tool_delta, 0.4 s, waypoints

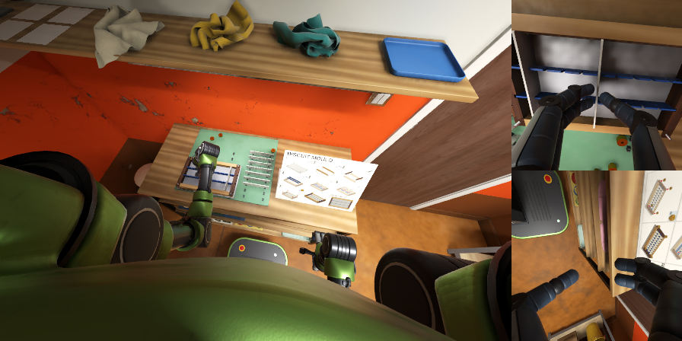R 247 783 49, 7 93 37, 17 -38 91, 45, tips 0 -32 130, 12 31 130, -12 30 130. L -271 859 434, 2 100 -3, -98 3 19, 7, tips 0 13 145, 12 -12 147, -12 -12 147. Base. Camera 1754, 0 89 46, 100 0 0

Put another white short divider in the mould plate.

R500500500t500500499i500500500m500500500 L502409492498501559501i500500500m500500500 B500500500
